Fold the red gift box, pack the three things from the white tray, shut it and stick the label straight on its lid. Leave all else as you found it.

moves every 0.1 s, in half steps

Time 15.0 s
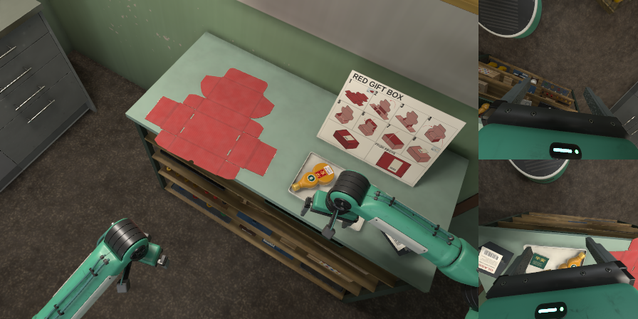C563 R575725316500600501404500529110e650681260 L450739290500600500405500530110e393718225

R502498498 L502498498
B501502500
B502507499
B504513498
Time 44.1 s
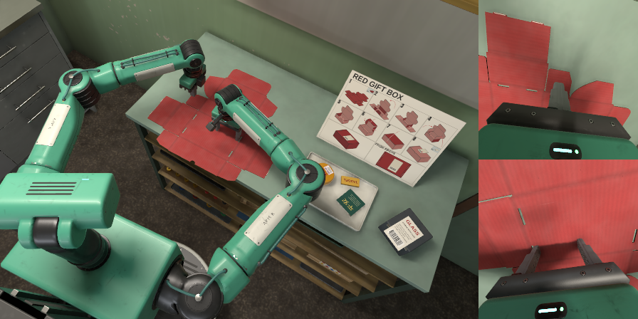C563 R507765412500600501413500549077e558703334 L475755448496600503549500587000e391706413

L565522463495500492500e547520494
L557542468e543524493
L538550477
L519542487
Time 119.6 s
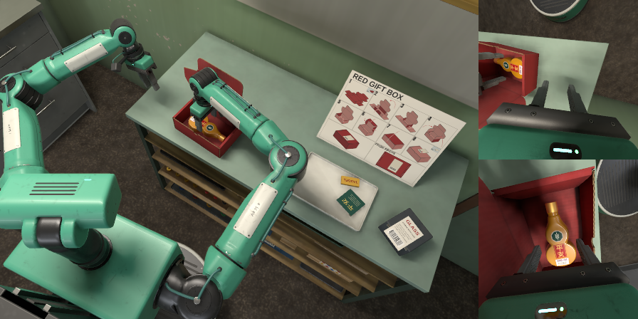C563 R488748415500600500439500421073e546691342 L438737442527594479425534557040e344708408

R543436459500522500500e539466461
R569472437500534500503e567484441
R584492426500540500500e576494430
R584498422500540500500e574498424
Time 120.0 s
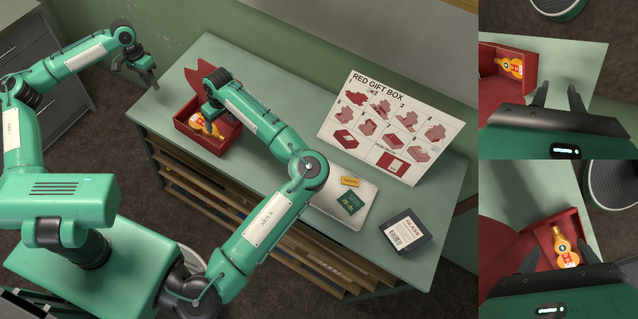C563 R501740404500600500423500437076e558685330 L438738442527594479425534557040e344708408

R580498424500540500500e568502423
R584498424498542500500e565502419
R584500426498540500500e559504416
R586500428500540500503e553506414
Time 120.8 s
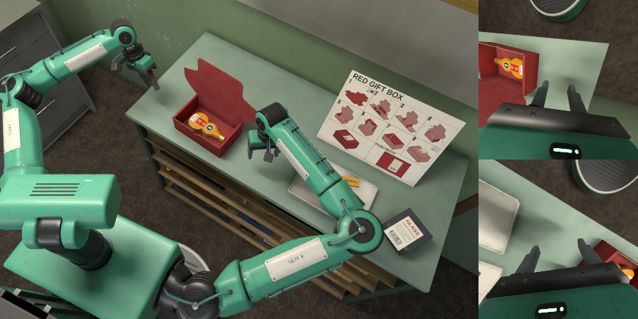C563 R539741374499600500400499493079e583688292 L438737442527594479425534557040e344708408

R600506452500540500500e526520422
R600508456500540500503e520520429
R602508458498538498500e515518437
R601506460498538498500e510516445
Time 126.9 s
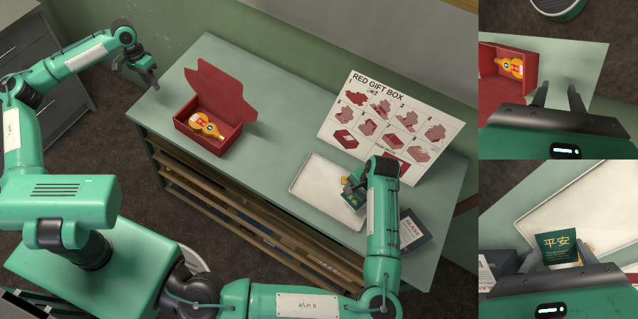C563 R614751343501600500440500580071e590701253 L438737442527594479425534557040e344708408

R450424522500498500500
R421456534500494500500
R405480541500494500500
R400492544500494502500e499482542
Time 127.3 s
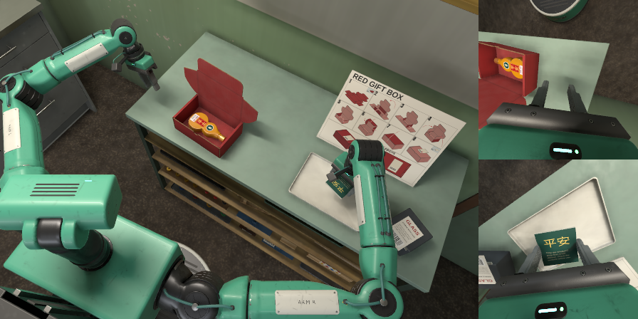C563 R600743350501600500438500578071e589698257 L438737442527594479425534557040e344708408

R400496544500494502500e498482550
R400494544500494500500e496480552
R400494544500494500500
R400494544500494500500
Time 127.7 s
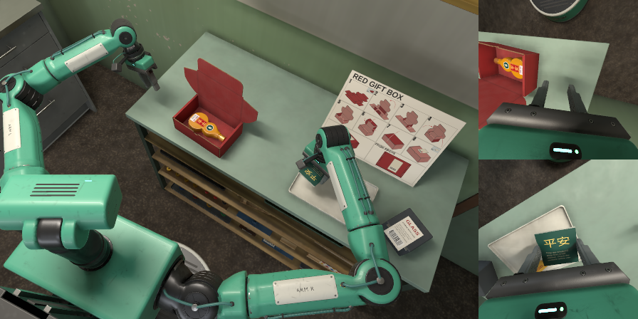C563 R578742360501600500434501576071e589693268 L438737442527594479425534557040e344708408

R400496544500494500500
R400496544500494502500e487480569
R400496544500494502500e482478571
R402494545502494500500e478478575
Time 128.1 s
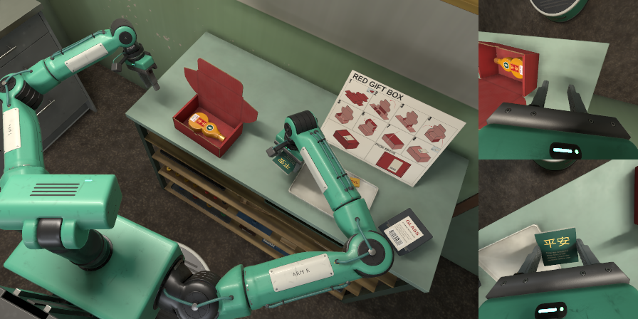C563 R557742370500600499431501573071e586689282 L438737442527594479425534557040e344708408

R400496546502494500500
R402496547500494500500
R404498549500494500500
R408496553500494500500e459486585
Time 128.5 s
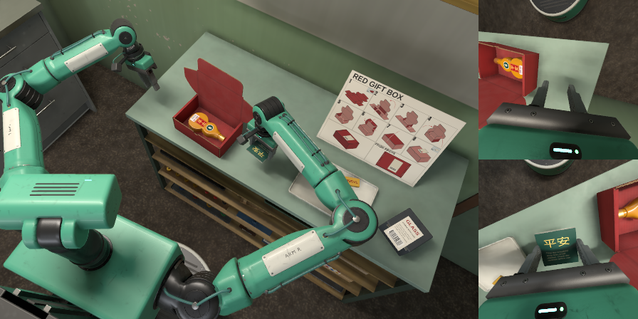C563 R533741382501600499428501569071e579686299 L438737442527594479425534557040e344708408

R409498557502494502500e453488587
R411500559502494502500e449492584
R413502561500494500500e443496586
R415500566500494500500e435498587
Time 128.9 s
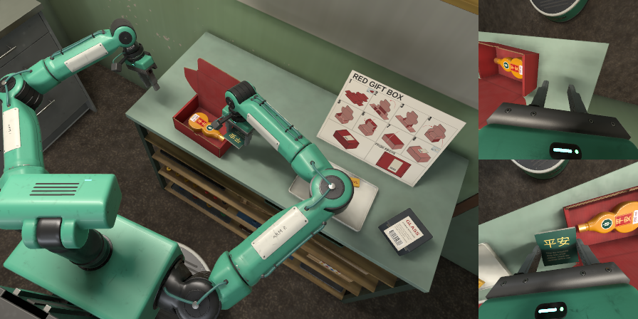C563 R513742396501600499424501566071e568683318 L438737442527594479425534557040e344708408

R417500566502494500500e433502581
R417502566502494500500e430506577
R419504566502494500500e424508574
R421502564502494500500e420510570
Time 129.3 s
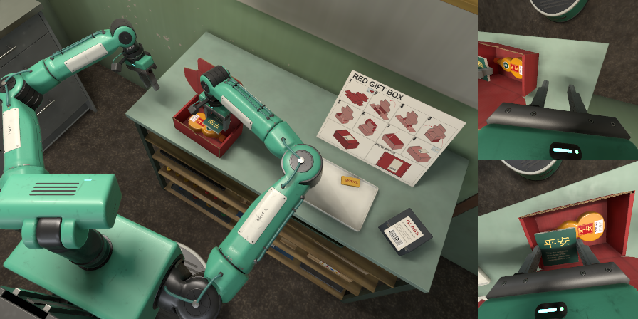C563 R495742411501600499422501562071e552683335 L438738442527594479425534557040e344708408

R434500555502496500500e429510557
R449500542502496500500e442508544
R472500520
R494498504
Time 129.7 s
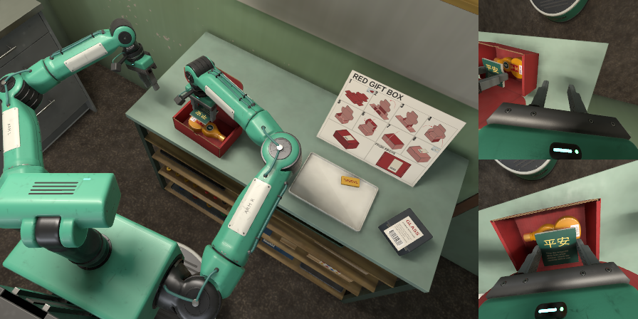C563 R485743419501600500420501560071e540684344 L438737442527594479425534557040e344708408

hold
hold
hold
hold
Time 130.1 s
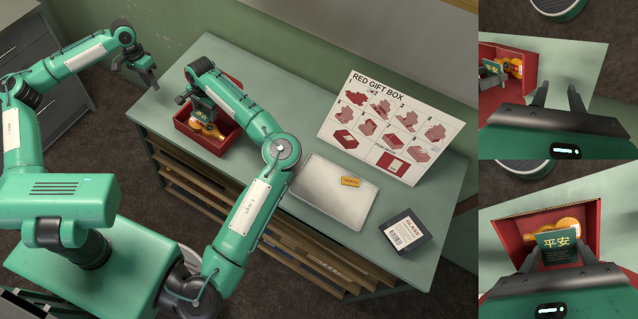C563 R486743419501600500420500560071e541684344 L438737442527594479425534557040e344708408

R502498496
R504500496
hold
hold
hold
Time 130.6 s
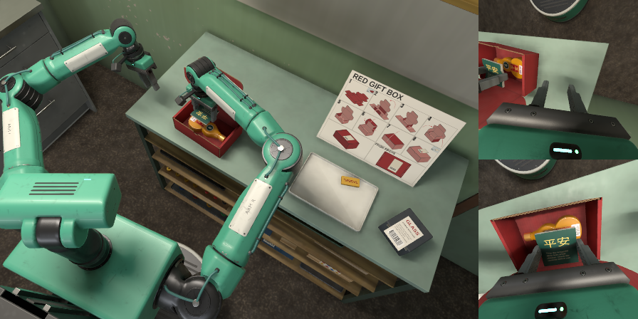C563 R486743419501600500420500560071e541685344 L438737442527594479425534557040e344708408

R500520496
R500542496
R502550496
R502546498
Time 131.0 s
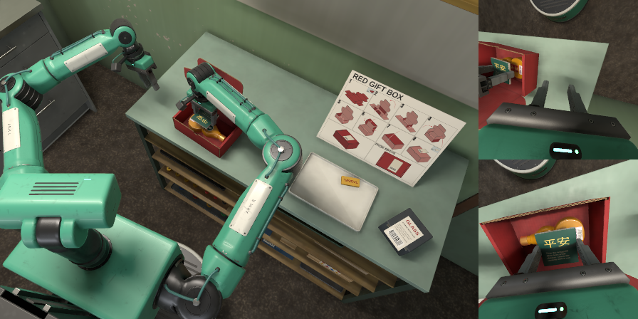C563 R486750419501600500420500560071e542688344 L438738442527594479425534557040e344708408

R500538498
R500526496500500500513
R500512496
hold
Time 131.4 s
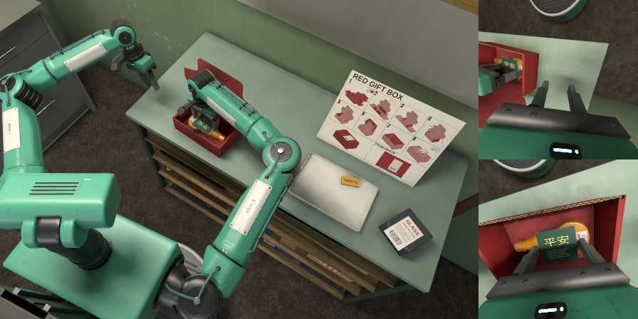C563 R486757418501600500420501560084e542692345 L438737442527594479425534557040e344708408

hold
hold
R502500498
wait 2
R500468498e492480499
R504438496
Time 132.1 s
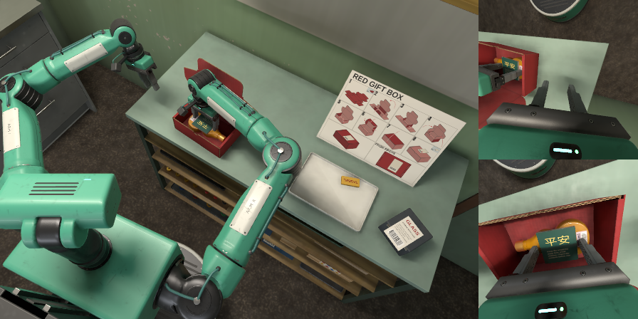C563 R486755419500600500420500560084e542690345 L438738442527594479425534557040e344708408

R515420483500498500500
R535424469500496500500
R558452450500494500500
R575482438500492500497e569488441
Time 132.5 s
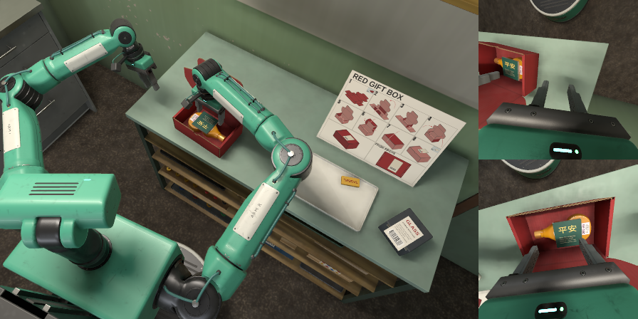C563 R493740413501600500419501558084e549683338 L438737442527594479425534557040e344708408

R584498430500490502500
R584498428498490500500
R582498430498490500500
R584498430498490500500e564510425
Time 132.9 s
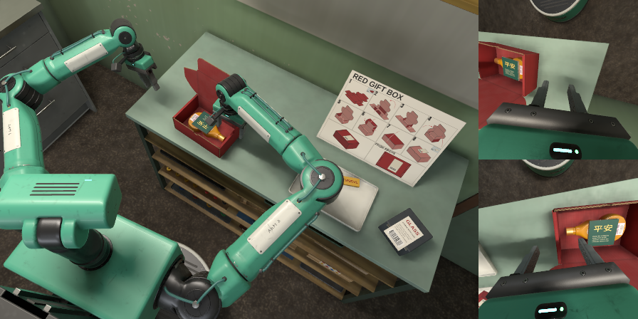C563 R511740398500600500414500552081e565684322 L438737442527594479425534557040e344708408

R585500434500490500500e556506424
R587502441500490500500e550510426
R592502447500490500500e546514425
R596502451498490500500
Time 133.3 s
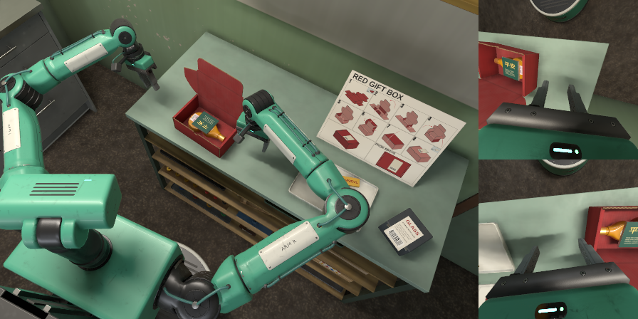C563 R531741385500600501411500545081e577686304 L438737442527594479425534557040e344708408

R598504457498490500500
R599506464500490500497
R601506470500490500496e522516446
R603506472500492500500e518514451
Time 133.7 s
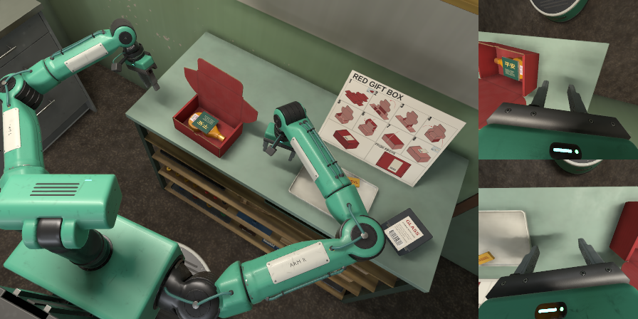C563 R549742378500600500408500539081e584690290 L438737442527594479425534557040e344708408

R600506474500492498500e516516455
R600506474500492498500e513518459
R602506474500490498500e511516463
R602506474500490500500e508514471
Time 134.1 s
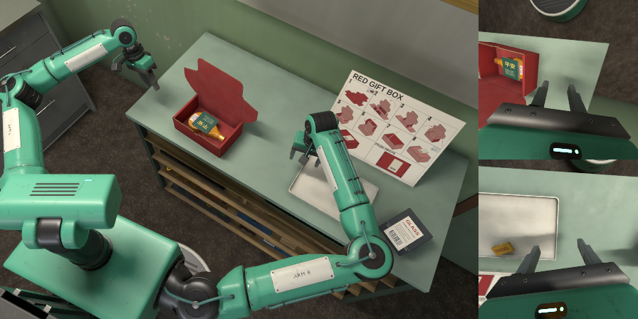C563 R572744372500600500406500533077e587694279 L438737442527594479425534557040e344708408

R602506474500492500500e506510476
R600506476500492498500
R600506476500490498500
R600506474500490500500
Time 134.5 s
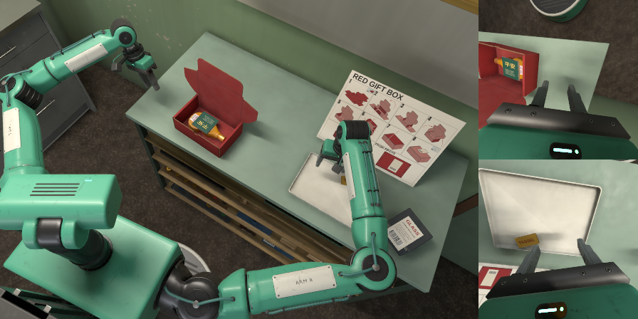C563 R597746366500600500403500525077e588696274 L438737442527594479425534557040e344708408

R598506476500492498500
R588508479500494498500e500502504
R559522485500496498500
R525532492
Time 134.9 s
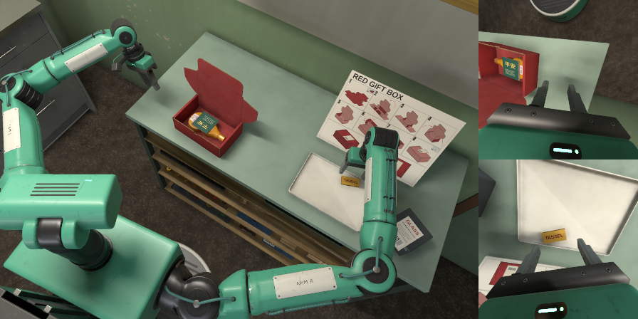C563 R615748362500600500402500520077e589698273 L438737442527594479425534557040e344708408

R506524496500498498500
hold
R496498500500500500500
hold
hold
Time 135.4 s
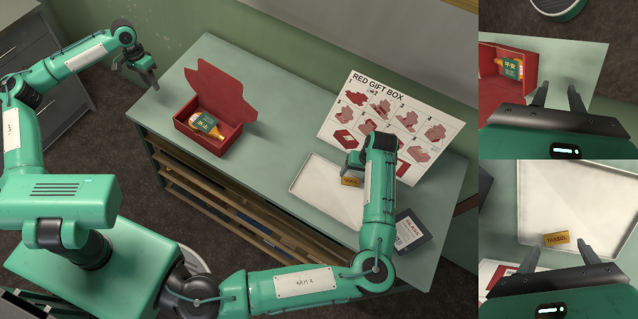C563 R617752362500600500402500519077e589699273 L438737442527594479425534557040e344708408

hold
R498496498
hold
R496496500
R496496500
hold
